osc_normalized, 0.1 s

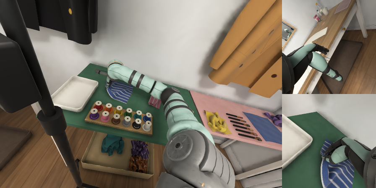R 624 -476 47, 15 16 -98, 56 -83 -5, 0, tips 13 31 103, 18 45 104, 4 41 105. L 666 220 168, 0 0 -100, -99 -16 0, 81, tips 13 10 103, 18 -89 104, 3 -89 105. Base. Head -55 30. Camera 212 -75 500, 31 -71 -63, -78 -57 26

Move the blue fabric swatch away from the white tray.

[-0.032, -0.044, 0.015, 0.051, -0.040, -0.005, 1.00, 0.000, 0.000, 0.000, 0.000, 0.000, 0.000, 0.000, 0.000, 0.000, 0.000, 0.000, 0.000, 0.000, 0.000, 0.000, -1.00, 0.000, 0.000, 0.000, 0.000, 0.000, 0.000, 0.000, 0.000, 0.000, 0.000, 0.000, 0.000, 0.000, 0.000]
